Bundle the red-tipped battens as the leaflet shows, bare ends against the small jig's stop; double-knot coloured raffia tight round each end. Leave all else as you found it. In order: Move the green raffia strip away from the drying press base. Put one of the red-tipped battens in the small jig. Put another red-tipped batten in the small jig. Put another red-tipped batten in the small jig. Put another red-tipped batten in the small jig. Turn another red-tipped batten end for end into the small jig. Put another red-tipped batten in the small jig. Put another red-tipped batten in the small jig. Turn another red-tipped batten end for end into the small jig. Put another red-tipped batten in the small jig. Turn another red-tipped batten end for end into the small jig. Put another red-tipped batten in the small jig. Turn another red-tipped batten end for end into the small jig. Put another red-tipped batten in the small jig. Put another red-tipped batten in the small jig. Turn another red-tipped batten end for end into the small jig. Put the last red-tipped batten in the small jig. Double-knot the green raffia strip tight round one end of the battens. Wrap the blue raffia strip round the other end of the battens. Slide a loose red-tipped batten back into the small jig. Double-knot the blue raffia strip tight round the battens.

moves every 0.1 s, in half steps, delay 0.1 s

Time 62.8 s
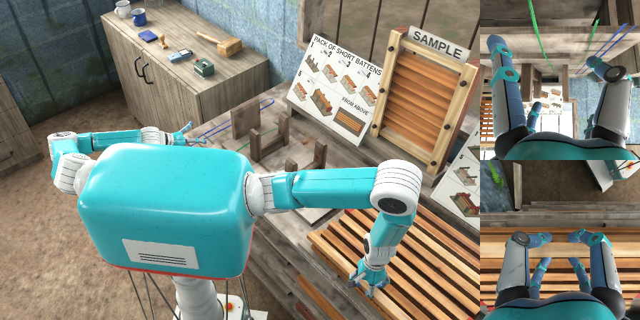C545 R578800415500600500513500599041t500475621i525500622m500529622r471500622e571675403 L435789563561564546421554528100t500557623i590500614m500443623r410500614e334743519

R524460555i487498495m502486495r514498495
R535464575i487498495m502486495r514498495
R540464586i487498495m502486495r514498495
R547466594i487498495m502486495r514498495
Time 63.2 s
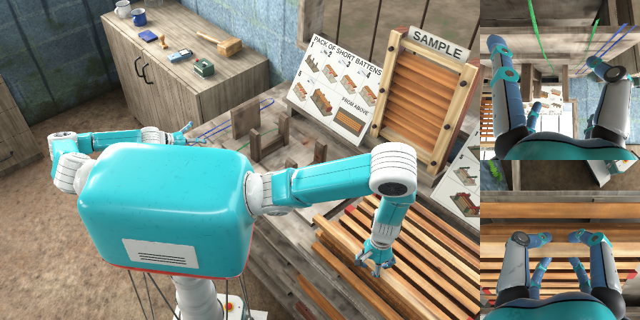C545 R584790428500600500513500599041t500475621i525500622m500529622r471500622e570668410 L435789563561564546421554528100t500557623i590500614m500443623r410500614e334743519

R555468598t500508497i487498495m502486495r514498495
R555472600i487498495m502486495r514498495
R550472597500500500500i487498495m502486495r514498495
R519464599i487497495m503486495r514497495
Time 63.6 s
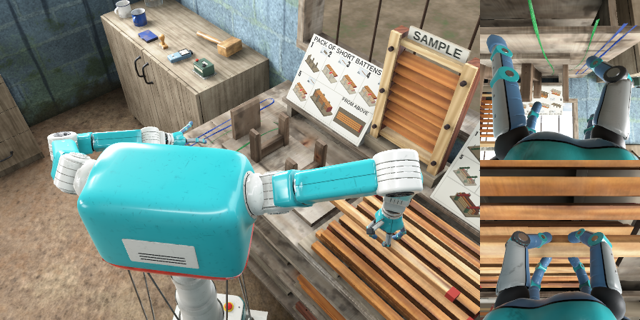C545 R595785447500600500513500599041t500475621i525500622m500529622r471500622e573672411 L435789563561564546421554528100t500557623i590500614m500443623r410500614e334743519

R486454601i487497495m503486495r514497495
R469450600i487497495m503486495r514497495
R462450598i487497495m503486495r514497495
R459454600i487497495m503486495r514497495
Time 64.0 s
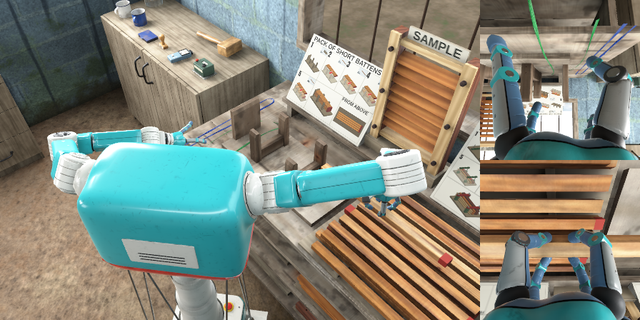C545 R594775472500600500513500599041t500475621i525500622m500529622r471500622e577677416 L435789563561564546421554528100t500557623i590500614m500443623r410500614e334743519

R454460599i487497495m503486495r514497495
R446474599i486497495m503486495r514497495
R439488597i486497494m503486495r514497495
R434494595i486497494m503486495r514497495
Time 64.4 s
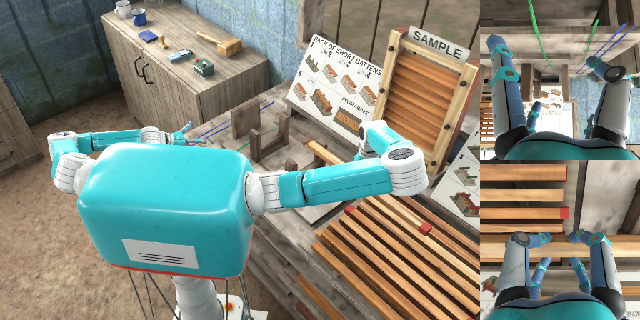C545 R583768494500600500513500599041t500475621i525500622m500529622r471500622e583686425 L435789563561564546421554528100t500557623i590500614m500443623r410500614e334743519

R434494595i486497494m503486495r514497495
R434496595i486497494m503486495r514497495
R435496597i486497494m503486495r514497495e495552601
R435496597i486497494m503486495r514497495
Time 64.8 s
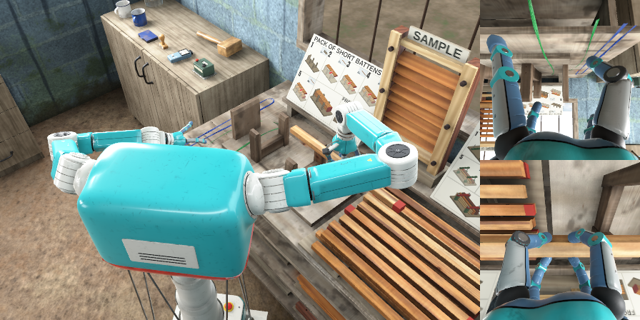C545 R571768513500600500514500599041t500475621i525500622m500529622r471500622e587700444 L435789563561564546421554528100t500557623i590500614m500443623r410500614e334743519

R432494595i486497494m503486495r514497495
R432494595i486497494m503487495r514497495
R434494595t500509497i486497494m503487495r514497495
R434496595i486497494m503487495r514497495
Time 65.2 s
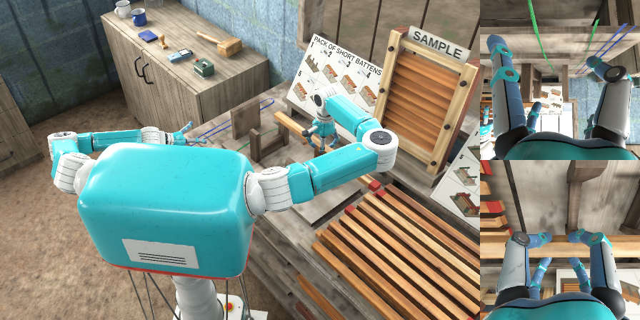C545 R555768537500600500514500599041t500475621i525500622m500529622r471500622e582710467 L435789563561564546421554528100t500557623i590500614m500443623r410500614e334743519

R436504590i486497494m503487495r514496495
R445532577i486497494m503487495r514496495
R456562558i486496494m504487495r514496495
R472574536i486496494m504487495r514496495
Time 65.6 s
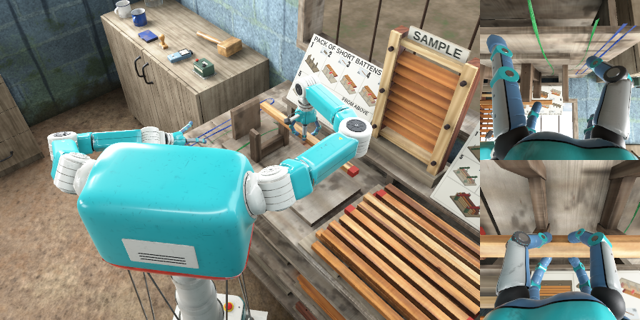C545 R542773556500600500514500599041t500475622i525500621m500529622r471500622e569716487 L435789563561564546421554528100t500557623i590500614m500443623r410500614e334743519

R481570521i486496494m504487495r513496495
R489554512i486496494m504487495r513496495
R492536507i486496494m504487495r513496495
R497516503i486496494m504487495r513496495
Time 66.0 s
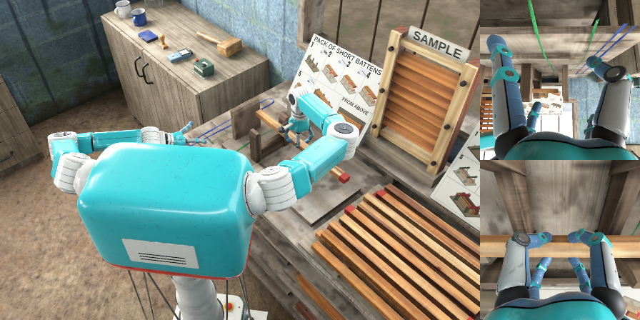C545 R539788561500600500514500599041t500475622i525500621m500529622r471500622e562724493 L435789563561564546421554528100t500557623i590500614m500443623r410500614e334743519

Ri486496494m504487495r513496495
R499496498i486496494m504487496r513496495
Ri486496494m504487496r513496495
R498500501i486496494m504487496r513496495
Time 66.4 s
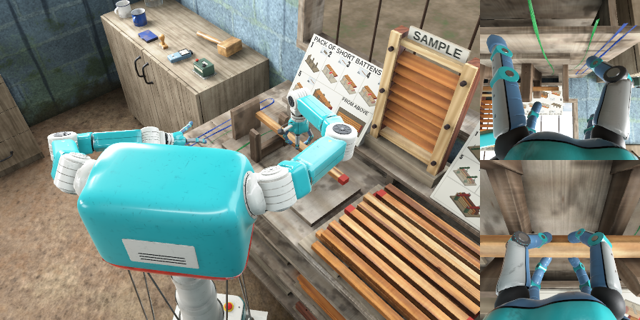C545 R538789562500600500514500599041t500475622i525500621m500529622r471500622e561725494 L436789563561564546421554528100t500557623i590500614m500443623r410500614e334743519

R492518513500498500500i486496494m504487496r513496495e482504514
R487534525i486496494m504487496r513496495
R491528524i486496494m504487496r513496495
R499518515i486496494m504487496r513496495
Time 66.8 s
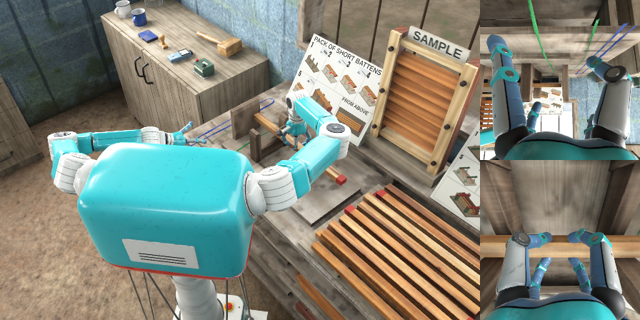C545 R537795566500600500513500599041t500475622i525500621m500529622r471500622e557727497 L435789563561564546421554528100t500557623i590500614m500443623r410500614e334743519

R502508506i486496494m504487496r513496495
R502504506t500510496i488496495m504488496r512496496
Ri488496495m504489496r512495496
Ri488495495m504489496r512495496
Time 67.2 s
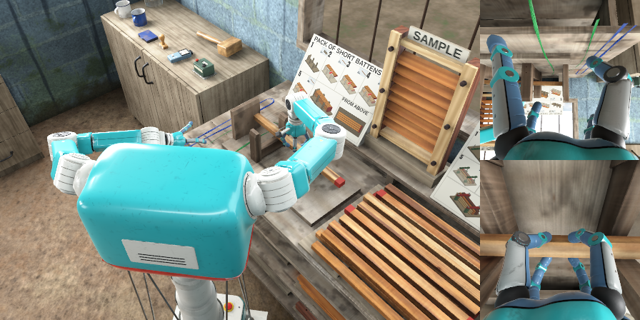C545 R537797566500600500513500599041t500474622i525500621m500528621r472500621e554729498 L435789563561564546421554528100t500557623i590500614m500443623r410500614e334743519

Ri488495495m505489496r511495496
Ri487495495m505490497r511495496
R502500506t500508497i490497497m503492498r508497497
Rt500503499i497499499m501497499r503499499
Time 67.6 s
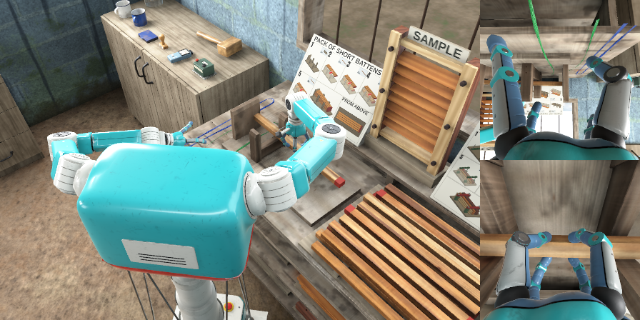C545 R537797566500600500513500599041t500474622i525500621m500528621r472500621e554729498 L435789563561564546421554528100t500557623i590500614m500443623r410500614e334743519

Rt500499500i501500500m500501500r499500500
Rt500498500i502500500m500502500r498500500
Rt500498500i502500500m500503500r497500500
hold
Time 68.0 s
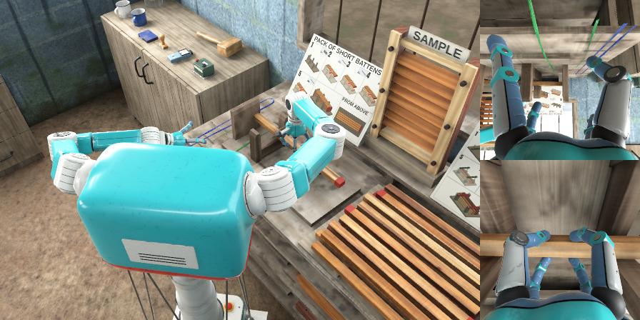C545 R537797567500600500513500599046t500471622i529500622m500530621r470500621e554729498 L435789563561564546421554528100t500557623i590500614m500443623r410500614e334743519

Rm500501500r499500500
Rm500499500r501500500
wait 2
R504484499t500499499i501500499m500501500r499500500
R504470499
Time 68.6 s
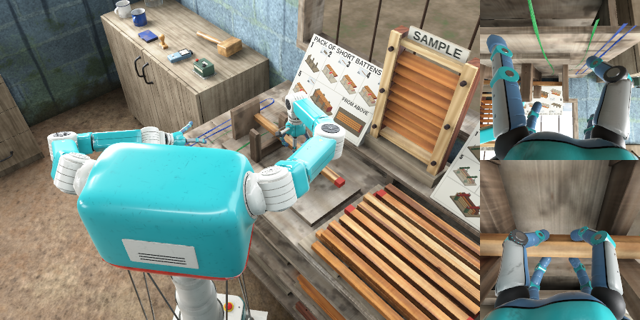C545 R537797567500600500513500599048t500469622i530500622m500530621r470500621e554729499 L435789563561564546421554528100t500557623i590500614m500443623r410500614e334743519

R505452496
R504436494t500499500i501500500
R502418493t500497501i503500501m500502501r498500501
R505408484m500503501r497500501
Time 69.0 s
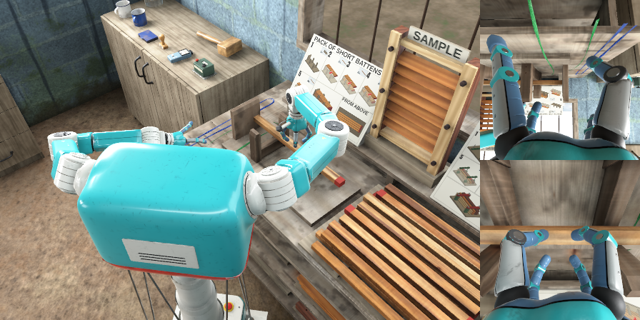C545 R537788567500600500513500599050t500468622i531500621m500531621r468500621e556725498 L436789563561564546421554528100t500557623i590500614m500443623r410500614e334743519

R515416449i503500501
R529434413t500499501i502500501m500502501r498500501e576458436
R545458393m500502501
R558478387i501500501
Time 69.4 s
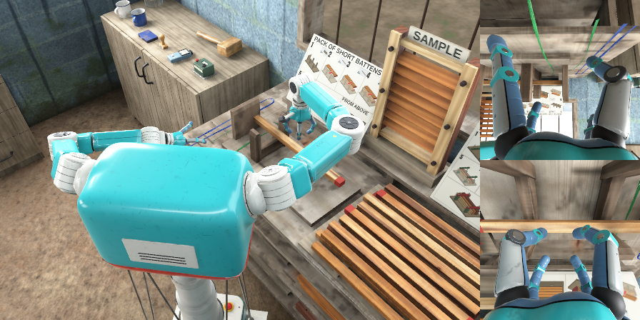C545 R540771557500600501513499599055t500466623i534500622m500534622r466500623e567716489 L435790563561564546421554528100t500557623i590500614m500443623r410500614e334743519

R564492387t500499500
R569498387
R571498389
R569500389
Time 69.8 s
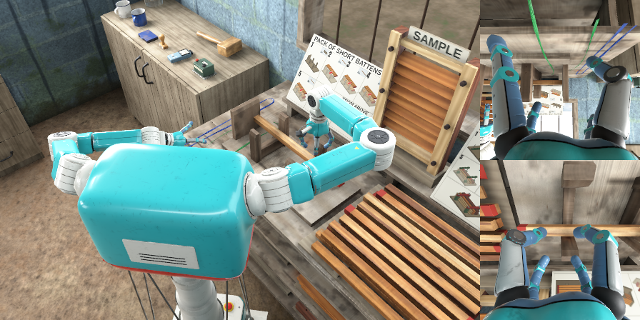C545 R554769533500600501513499599057t500465623i535500623m500535623r465500623e582710466 L436789563561564546421554528100t500557623i590500614m500443623r410500614e334743519

R562510387
R555520384
R549526383
R546528382
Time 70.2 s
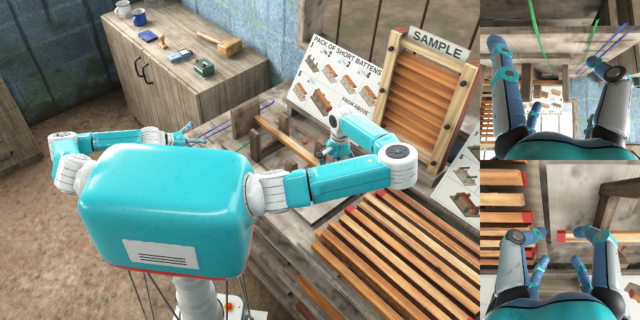C545 R567771508500600501513499599058t500464623i535500623m500535623r465500623e587699441 L436789563561564546421554528100t500557623i590500614m500443623r410500614e334743519

R544530383
R544530383
R544528383
R544528381
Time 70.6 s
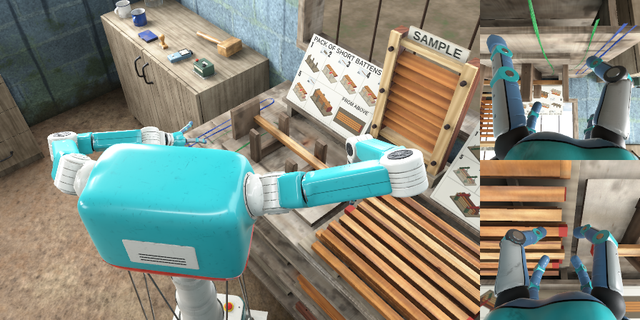C545 R577778482500600500512500599058t500464623i535500623m500535623r465500623e582684422 L435789563561564546421554528100t500557623i590500614m500443623r410500614e334743519

R535526380e468452460
R526524378
R515520376
R505516372
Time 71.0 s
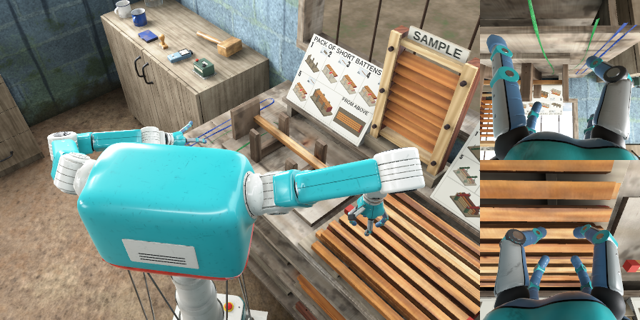C545 R584784456500600500512500599058t500464623i535500623m500535623r465500623e574672413 L436789563561564546421554529100t500557623i590500614m500443623r410500614e334743519

R507510372500502500500
R512506381
R510502427
R505500475
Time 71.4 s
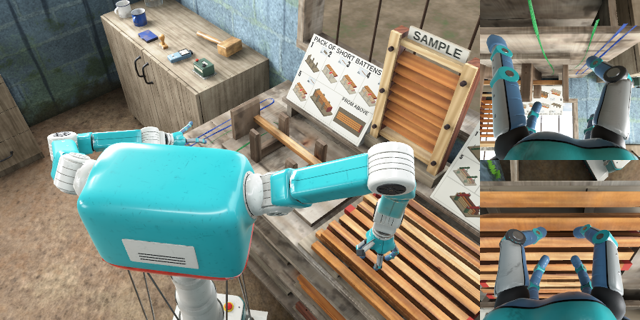C545 R585787428500600500513500599058t500464623i535500623m500535623r465500623e568666408 L435789563561564546421554528100t500557623i590500614m500443623r410500614e334743519

R501498497
hold
R501500497
R510518484
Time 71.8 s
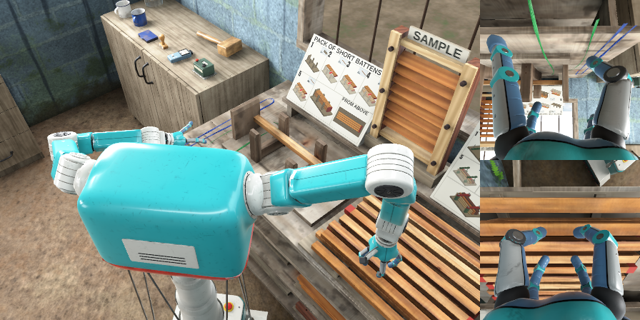C545 R586787425500600500513500599058t500464623i535500623m500535623r465500623e567666407 L435789563561564546421554528100t500557623i590500614m500443623r410500614e334743519

R521536472
R525542467
R523542467
R514540479
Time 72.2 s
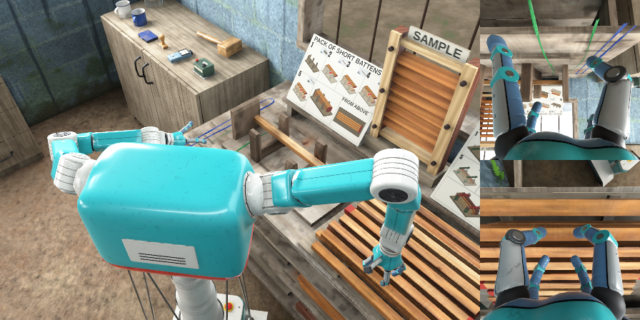C545 R589794420500600500513500599058t500464623i535500623m500535623r465500623e571671408 L436789563561564546421554528100t500557623i590500614m500443623r410500614e334743519

R506536492
R499524498
R497514497
R496510495
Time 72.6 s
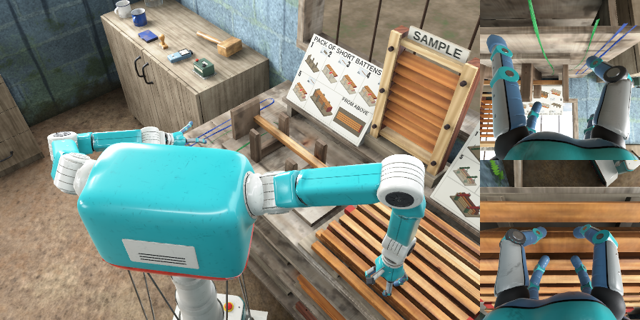C545 R591802418500600500513500599058t500464623i535500623m500535623r465500623e576678410 L436789563561564546421554528100t500557623i590500614m500443623r410500614e334743519

R496510495
hold
hold
hold
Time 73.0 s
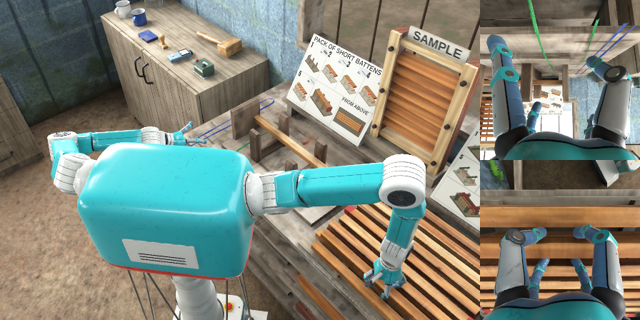C545 R590804417500600500513500599058t500464623i535500623m500535623r465500623e578680412 L436789563561564546421554528100t500557623i590500614m500443623r410500614e334743519

Rt500504500i496500500m500496500r504500500
Rt500512500i488500500m500488500r512500500
Rt500512500i488500500r509500500
R499498498t500502499i499500499m500499499r501500499
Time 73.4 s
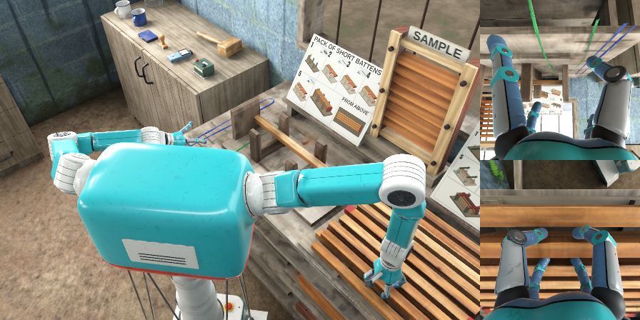C545 R590804417500600500513500599051t500469623i532500623m500533623r468500623e578680412 L435789563561564546421554528100t500557623i590500614m500443623r410500614e334743519

Rt500502498i496500497m500495497r506500497
Rt500506496i489500494m500487494r513500494
Rt500510495i484500493m500483493r517500493
Rt500510496r516500494
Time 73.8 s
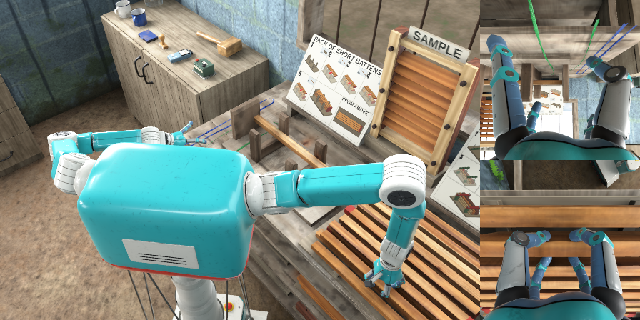C545 R590804417500600500513500599044t500472623i528500622m500529622r471500622e578680412 L435789563561564546421554528100t500557623i590500614m500443623r410500614e334743519

Rm500485495
Ri486500495
hold
R500494500
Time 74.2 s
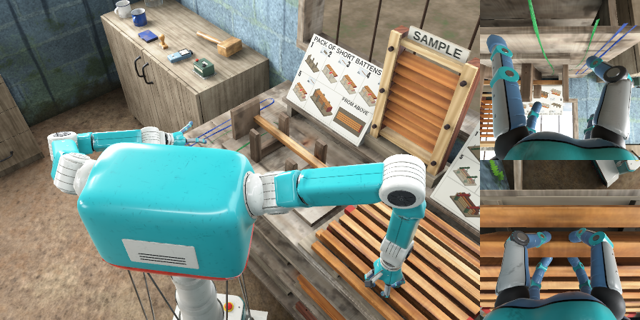C545 R590804417500600500513500599041t500473622i527500621m500528622r473500622e578680412 L435789563561564546421554528100t500557623i590500614m500443623r410500614e334743519

R500486500
R500474500
R501460504
R502448514
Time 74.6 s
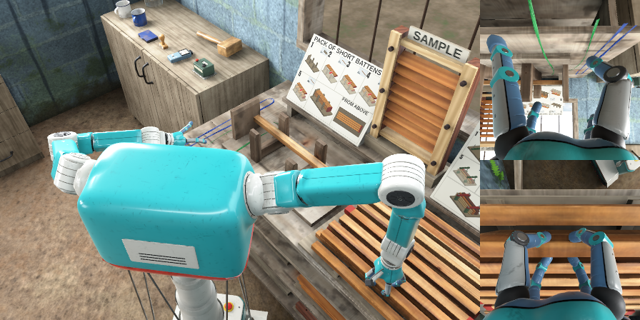C545 R590802417500600500513500599041t500473622i527500621m500528622r473500622e576678410 L436789563561564546421554528100t500557623i590500614m500443623r410500614e334743519

R510448537
R517452560
R522456581
R527458596
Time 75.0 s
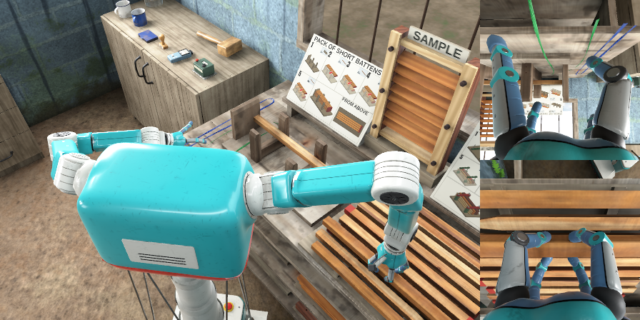C545 R593792425500600500513500599041t500473622i527500621m500527622r473500622e571671407 L435789563561564546421554528100t500557623i590500614m500443623r410500614e334743519

R530466606
R527472611
R508468611500498500500
R487460609
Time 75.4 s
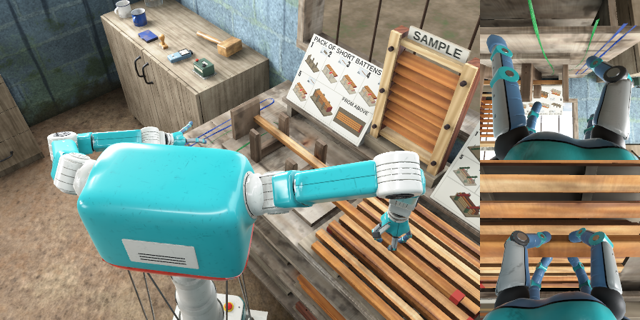C545 R599785447500600500513500599041t500473622i527500621m500527622r473500622e574674411 L435789563561564546421554528100t500557623i590500614m500443623r410500614e334743519

R464452602
R451448596
R446448593
R442452594
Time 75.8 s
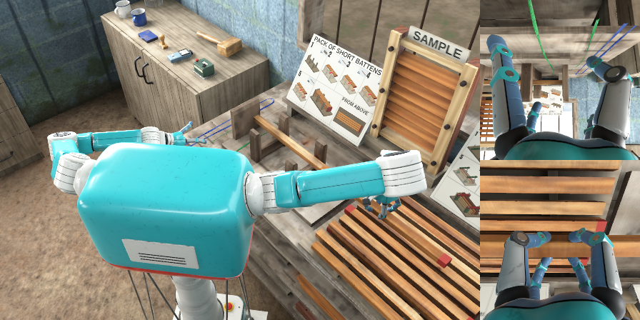C545 R593775470500600500513500599041t500473622i527500621m500527622r473500622e577677416 L435789563561564546421554528100t500557623i590500614m500443623r410500614e334743519

R436466594
R429482594
R425492593
R425494593i486499495m500485494r514499495
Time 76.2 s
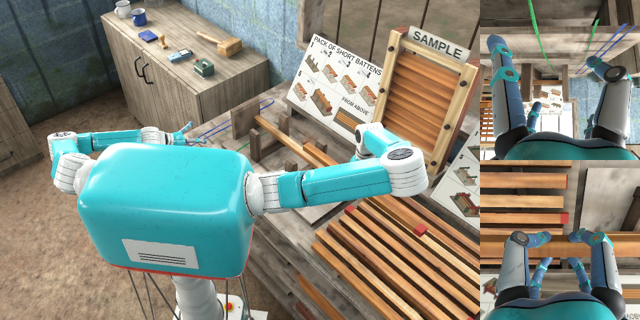C545 R582769489500600500513500599041t500473622i527500621m500527622r473500622e583686425 L435789563561564546421554528100t500557623i590500614m500443623r410500614e334743519

R424496592e514562594
R423496592i486499495r514499495e502558604
R423494592i486499495r514499495e491554608
R422496590i486499495r514499495e480548607
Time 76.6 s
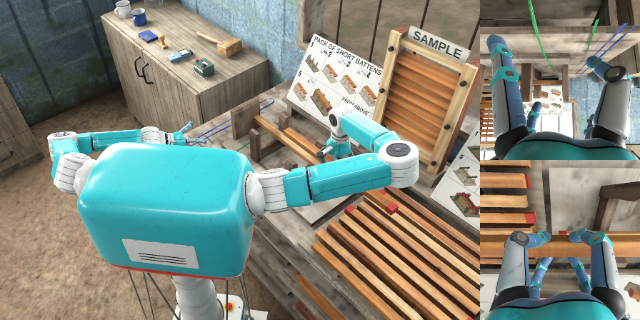C545 R563768512500600500513500599041t500473622i527500621m500527622r473500622e587700446 L435789563561564546421554528100t500557623i590500614m500443623r410500614e334743519

R422496590i486499495r514499495
R424494592i486499495r514499495
R423496592i486498495r514498495
R426502589i486498495r514498495
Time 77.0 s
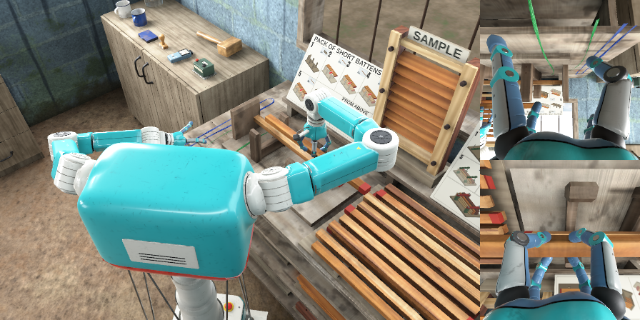C545 R547768533500600500513500599041t500473622i527500621m500527622r473500622e581710470 L435789563561564546421554528100t500557623i590500614m500443623r410500614e334743519

R434528576i486498495r514498495
R449558558i486498495r514498495
R466574538502500499500i486498495r514498495
R480572523i486498495r514498495
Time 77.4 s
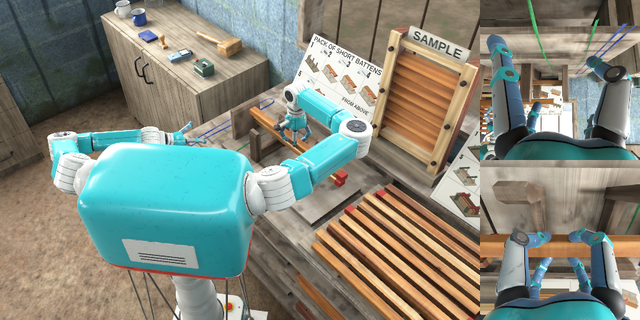C545 R533775551500600500513501599041t500473622i527500622m500527622r473500622e568717488 L435789563561564546421554528100t500557623i590500614m500443623r410500614e334743519

R488556514i486498495r514498495
R490538509i486498495r514498495
R495518504i486498495r514498495
Ri486498495r514498495
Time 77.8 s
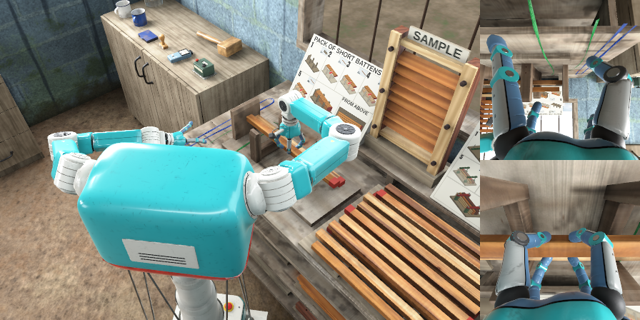C545 R530789555500600500513500599041t500473622i527500622m500527622r473500622e563725492 L435789563561564546421554528100t500557623i590500614m500443623r410500614e334743519

Ri486498495r514498495
Ri486498495r514498495
R499500498i486498495r514498495
R494514506i486498495r514498495
R485528513i486498495r514498495e480510515
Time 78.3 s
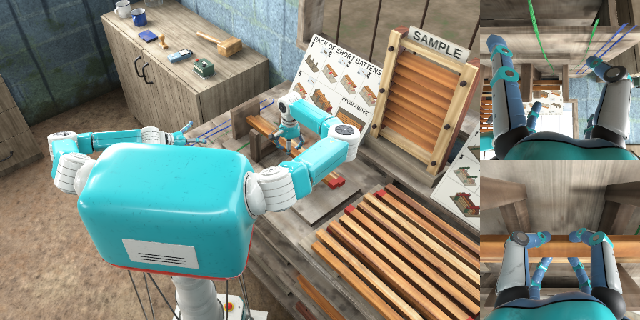C545 R530790555500600500513500599041t500473622i527500622m500527622r473500622e563725492 L435789563561564546421554528100t500557623i590500614m500443623r410500614e334743519

R487528511i486498495r514498495
R492520507i486498495r514498495
R497510503i486498495r514498495
R497504503i486497496r515497495
